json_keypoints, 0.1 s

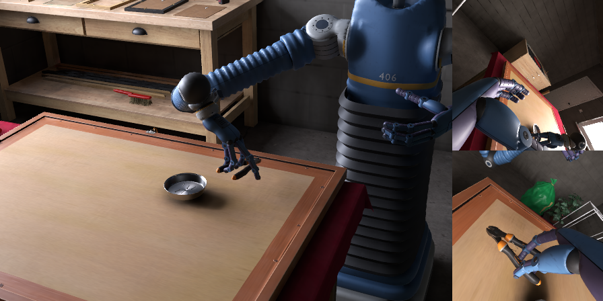R 736 -310 96, -5 -4 -100, 24 97 -5, 58, tips 15 35 145, 25 62 142, 5 154 132, -12 56 139. L 702 126 318, 6 -99 12, -96 -2 30, 116, tips 15 27 139, 23 -111 142, 6 -111 142, -11 -111 137. Camera 2034 338 894, -79 -40 -46, -43 90 -4
{"right": {"points": [741.5, -305.7, 215.8, 726.5, -347.8, 97.9, 745.4, -272.6, 94.2], "thumb": [14.9, 35.3, 145.4], "index": [24.6, 61.9, 142.3], "middle": [5.0, 154.0, 132.2], "ring": [-11.9, 56.4, 138.7]}, "left": {"points": [695.2, 244.7, 303.5, 637.1, 124.4, 338.1, 767.2, 127.2, 297.8], "thumb": [15.1, 26.8, 138.8], "index": [23.1, -110.9, 142.2], "middle": [6.0, -110.8, 142.1], "ring": [-10.6, -111.5, 137.5]}}

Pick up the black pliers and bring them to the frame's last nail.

{"right": {"points": [723.1, -309.8, 206.8, 715.4, -346.4, 88.5, 721.0, -283.7, 85.5], "thumb": [16.6, 67.0, 138.4], "index": [22.4, 47.2, 136.8], "ring": [-10.6, 45.2, 133.8]}, "left": {"points": [695.3, 244.6, 303.4, 637.2, 124.4, 338.0, 767.3, 127.1, 297.9]}}
